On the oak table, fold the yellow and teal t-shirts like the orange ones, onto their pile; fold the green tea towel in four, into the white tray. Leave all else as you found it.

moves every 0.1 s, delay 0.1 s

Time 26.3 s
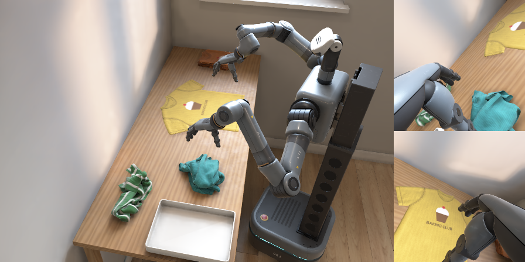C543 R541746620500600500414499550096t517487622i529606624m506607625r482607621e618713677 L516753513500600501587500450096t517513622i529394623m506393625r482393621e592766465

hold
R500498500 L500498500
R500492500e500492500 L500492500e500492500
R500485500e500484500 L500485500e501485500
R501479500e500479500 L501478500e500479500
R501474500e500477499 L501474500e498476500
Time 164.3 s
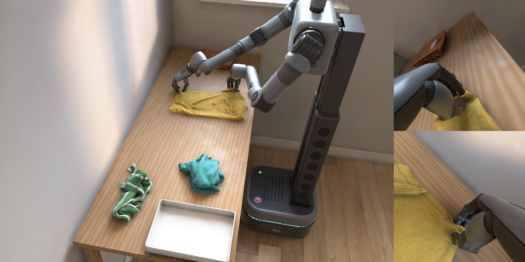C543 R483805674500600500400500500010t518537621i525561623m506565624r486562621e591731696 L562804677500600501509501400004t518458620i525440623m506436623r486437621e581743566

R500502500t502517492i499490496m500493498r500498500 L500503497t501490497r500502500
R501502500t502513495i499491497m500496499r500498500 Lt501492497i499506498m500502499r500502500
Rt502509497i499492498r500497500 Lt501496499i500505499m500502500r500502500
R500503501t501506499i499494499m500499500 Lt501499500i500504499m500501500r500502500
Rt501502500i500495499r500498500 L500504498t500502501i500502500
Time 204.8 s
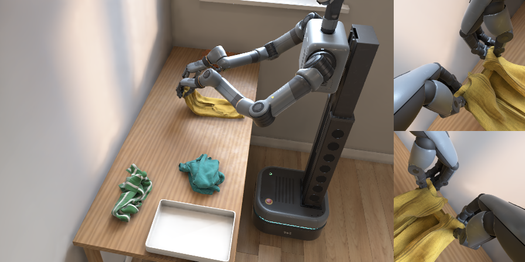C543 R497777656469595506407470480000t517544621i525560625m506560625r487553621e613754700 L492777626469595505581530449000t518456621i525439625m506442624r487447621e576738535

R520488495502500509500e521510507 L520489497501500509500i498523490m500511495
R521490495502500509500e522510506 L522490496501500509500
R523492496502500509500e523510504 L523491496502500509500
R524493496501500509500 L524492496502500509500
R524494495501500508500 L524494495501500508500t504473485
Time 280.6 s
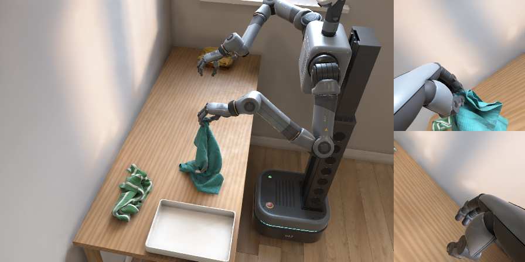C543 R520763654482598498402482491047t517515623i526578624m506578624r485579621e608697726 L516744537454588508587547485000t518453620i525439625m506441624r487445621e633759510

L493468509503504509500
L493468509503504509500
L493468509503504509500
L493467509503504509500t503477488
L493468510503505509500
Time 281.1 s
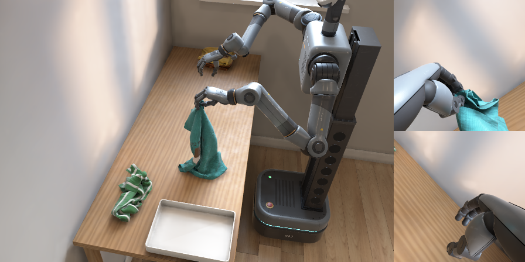C543 R520763654482598498402482491047t517515623i526578624m506578624r485579621e608697726 L512728542442580515578560482000t518453620i525438625m506441624r487445621e627758510

L493467510503505509500
L494468509503504509500i498522491m500509496
L494468510503504509500r500501500
L494468510503505509500i498523491
L494467510503505509500t503477487
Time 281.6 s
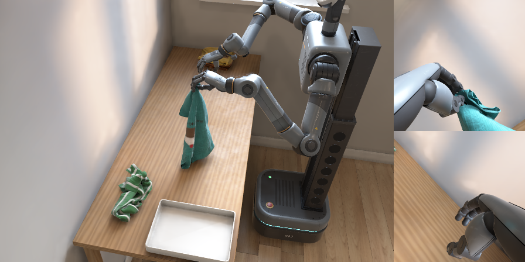C543 R520763654482598498402482491047t517515623i526578624m506578624r485579621e608697726 L508710547431568524565573479000t518452620i525438625m506441624r487445621e619756510

L494468510503504509500
L494468511503504509500m500510496
L494468511503505508500
L495469510503504508500i498523490
L497480507502503506500
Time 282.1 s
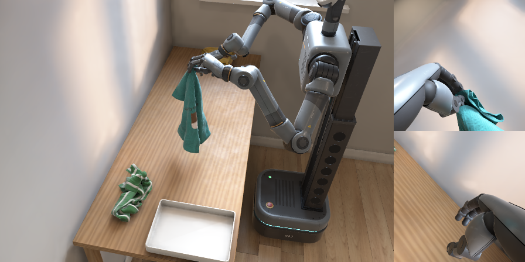C543 R520763654482598498402482491047t517515623i526578624m506578624r485579621e608697726 L504692553424555534551583478000t518453620i525438625m506442624r487446621e609752510

hold
hold
hold
hold
hold
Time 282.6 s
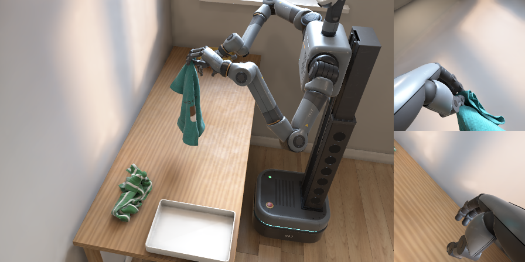C543 R520763654482598498402482491047t517515623i526578624m506578624r485579621e608697726 L503686555422551537546586478000t518453620i525438625m506442624r487446621e606751511

hold
R500497500 L500497500
R500491500e500491500 L501491500e499493503
R500483500e499483500 L501482500e499484503
R500476500e500477500 L501476500e499478501
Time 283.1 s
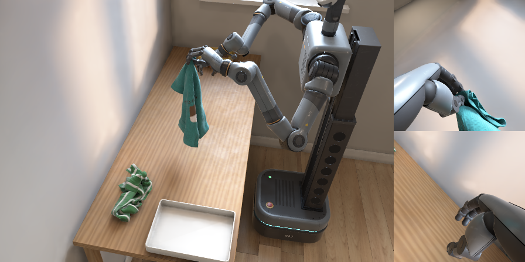C543 R520760654482598498402482491047t517515623i526578624m506578624r485579621e608693726 L503684555422550537546586479000t518453620i525438625m506442624r487446621e605747512

R501473500e500476500 L501474500e497476499
R501475500e500477500 L500475500e498477499
R500478500e500479500 L500478500e500478500
R500480500e500479500 L500479500e501479500
R500482500e499480500 L500482500e502480500
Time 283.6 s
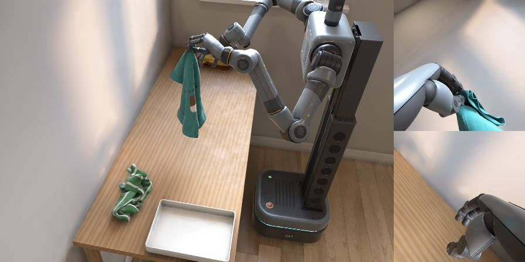C543 R520748654482598498402482491047t517515623i526578624m506578624r485579621e608683726 L503672555422551537546586478000t518453620i525438625m506442624r487446621e605737511

R500489500e499486499 L501489500e504486501
Le503494501
hold
hold
R500499500
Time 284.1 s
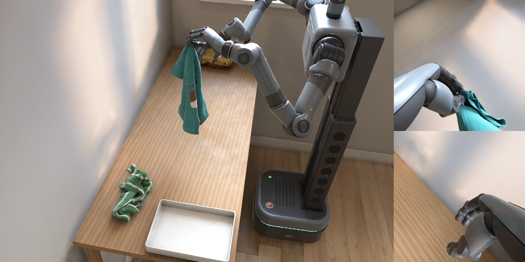C543 R520743654482598498402482491047t517515623i526578624m506578624r485579621e608677725 L503667555422551537546586478000t518453620i525438625m506442624r487446621e606732512

L500499500
hold
hold
hold
hold
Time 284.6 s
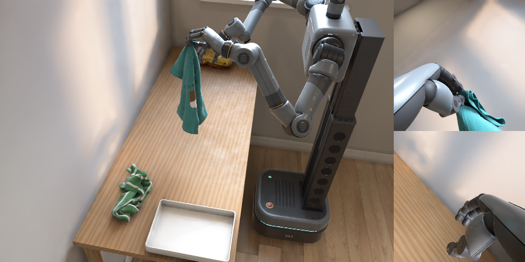C543 R520743654482598498402482491047t517515623i526578624m506578624r485579621e608677725 L503666555422551537546586478000t518453620i525438625m506442624r487446621e606732512

hold
hold
hold
hold
hold
hold
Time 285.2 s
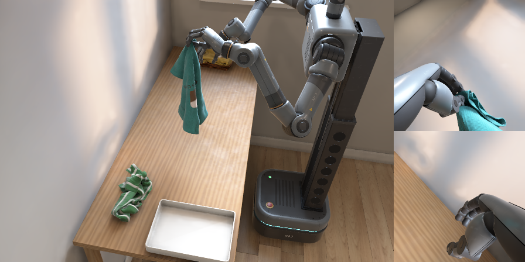C543 R520743654482598498402482491047t517515623i526578624m506578624r485579621e608677725 L503667555422551537546586478000t518453620i525438625m506442624r487446621e606732512

hold
hold
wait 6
R501494500496501500500 L500500503500505500500
R501489500492502499500t500499500i500501500m500501500r500501500 L501501506500511500500
R502487500490502499500 L501502506500514500500
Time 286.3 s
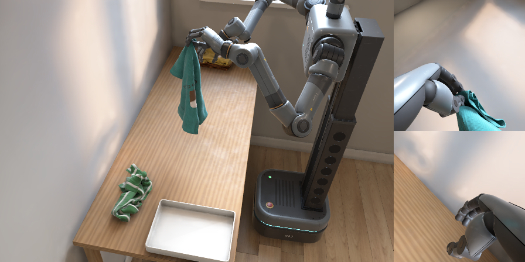C543 R520741654483598495402482493047t517515623i526578624m506578624r485579621e609676726 L503667556424551541545586476000t518453620i525438625m506442624r487446621e606731511

R502487499490501499500 L501502506500514500500
R502488499490501499500 L501501506500514500500
R501488500490501499500t500499500i500501500m500501500r500501500 L501501507500514500500
R501488501490502499500 L500502507501514500500t503476487
R501487500490502499500t500499500 L500502507501514500500
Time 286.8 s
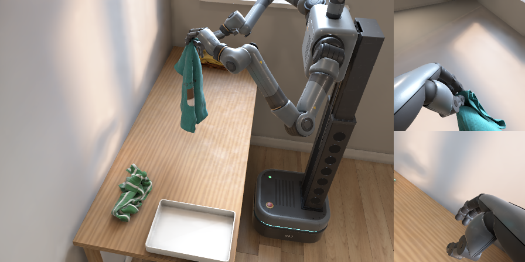C543 R521735653485596477401484499049t517514623i527579624m506579624r484580621e614674729 L504668560437551559537586465000t518453620i525438625m506442624r487446621e606725505

R502488499490501499500 L501502507500514500500r500501500
R502488499490501499500t500499500i500501500m500501500r500501500 L501501507500514500500i498524490
R501488500490502499500 L500502507500514500500
R501488500490502499500t500499500 L500502507500513500500
R501489500490501499500 L500502507500513500500
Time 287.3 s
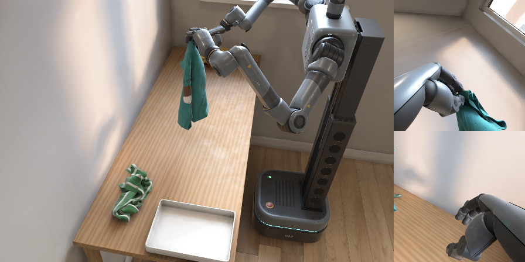C543 R522728652486590460401486505051t517513623i527580624m506581624r484581621e618673731 L504669564454550573526586457000t518453620i525438625m506442624r487447621e599723508

R502488500490501499500t500499500i500501500m500501500r500501500 L500502508500514500500
R502488499490501499500 L500502508500514499500
R502488499490502499500 L500502507500514499500
R502489499490502499500 L501501507500514500500
R501489500490501499500t500499500i500501500m500501500r500501500 L500501508500513500500
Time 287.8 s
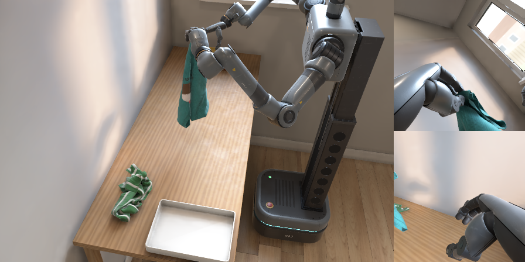C543 R523721651486582444401490510052t517512623i527581624m506581624r484582621e623672733 L505670569475550583515586452000t518453620i525438625m506442624r487447621e590720514

R501488500490501499500e505495501 L500502508500513500500
R502488499490502499500e507495502 L500502508500514500500
R502488499490502500500 L500502508500514500500
R501489499490501499500t500499500i500501500m500501500r500501500 L500502508500513500500
R501488499490501499500 L500501508500513500500
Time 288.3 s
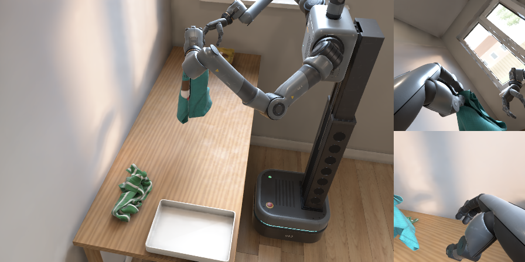C543 R523715650486570430401493514054t516512623i527582624m506582624r484582621e626670734 L506671573496550586502587450000t518453620i525438625m506442624r487447621e581715520

R502488500490501499500 L500502508500514500500
R502489500490501499500 L500502508500514500500
R502489499490502499500t500499500i500501500m500501500r500501500 L500502509500513500500
R502490499490502499500 L500502509500513500500
R502490499491501499500 L500502508500513500500
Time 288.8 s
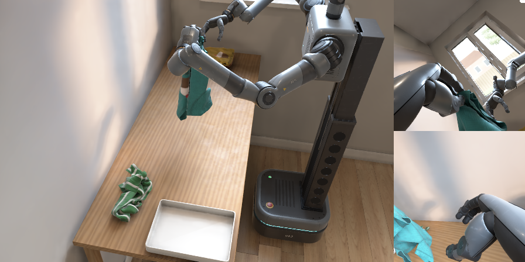C543 R524707649485554417402499517056t516511623i527583624m506583624r484584621e630671735 L506673578521550584488587452000t518453620i525438625m506442624r487447621e570705529

R501493499 L500501505500508500500
R500497500498500500500
hold
R501500499
hold
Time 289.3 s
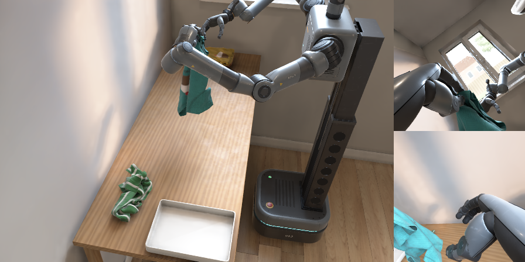C543 R524705649485550415402500518057t516510623i527583624m506584624r484584621e630671735 L507673579526550583484587453000t518453620i525438625m506442624r487447621e568702532

hold
hold
hold
hold
hold
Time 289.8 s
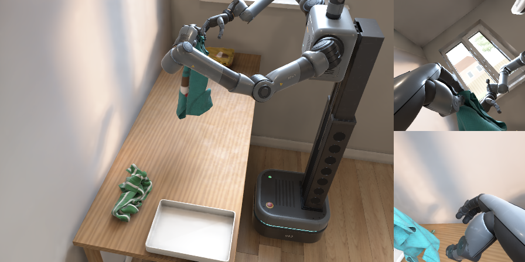C543 R524706649485550415402500518057t516510623i527583624m506584624r484584621e630671735 L506673579526550583485587453000t518453620i525438625m506442624r487447621e568702532

hold
hold
hold
hold
hold
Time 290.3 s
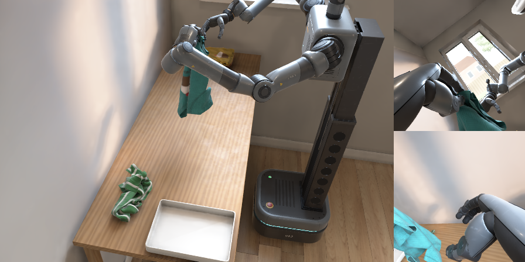C543 R524706649485550415402500518057t516510623i527583624m506584624r484584621e630671735 L506673579526550583485587453000t518453620i525438625m506442624r487447621e568702532

hold
hold
hold
hold
hold
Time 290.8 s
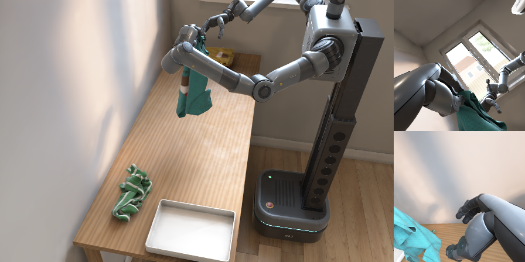C543 R524706649485550415402500518057t516510623i527583624m506584624r484584621e630671735 L506673579526550583485587453000t518453620i525438625m506442624r487447621e568702532

hold
hold
hold
hold
hold
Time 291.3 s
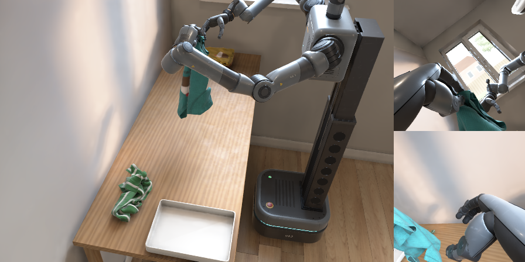C543 R524706649485550415402500518057t516510623i527583624m506584624r484584621e630671735 L506673579526550583485587453000t518453620i525438625m506442624r487447621e568702532

hold
hold
hold
hold
hold
R497500490499500500500t501502500i500499500r500499500
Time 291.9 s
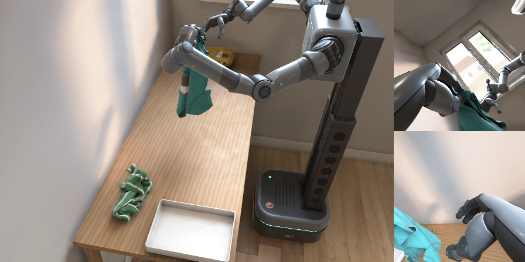C543 R524706649485550415402500518057t516510623i527583624m506584624r484584621e630671735 L506673579526550583485587453000t518453620i525438625m506442624r487447621e568702532

R494500479498500501500i500498500m500498500r500498500
R493500476498500501500t501504500i500497500m500499500
R493500476498501500500t500502500m500498500r500498500
R493500476497501500500t500503500i500498500m500499500r500498500
R493500476497500501500t500508499i500496500m500497500r500497500 L501499500
